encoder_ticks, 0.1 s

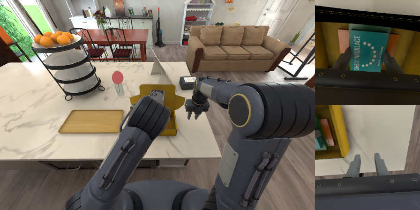R joints -44 31 -49 97 4 61 -3, 463 -202 160, 1 0 -100, 1 -100 0, 30. L joints -53 65 -49 80 29 59 5, 513 -1 51, 0 0 -100, -1 -100 0, 68. Torso joints 583. Base. Head 0 46. Camera 54 -1 683, 70 0 -72, 0 -100 0
1550,2399,1485,3148,2089,2746,2011,30,1448,2786,1490,2961,2380,2716,2099,68,583,0,0,2048,2047,2569

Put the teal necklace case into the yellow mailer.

1551,2400,1485,3147,2089,2746,2011,30,1451,2789,1493,2963,2382,2709,2098,61,583,0,0,2048,2047,2569
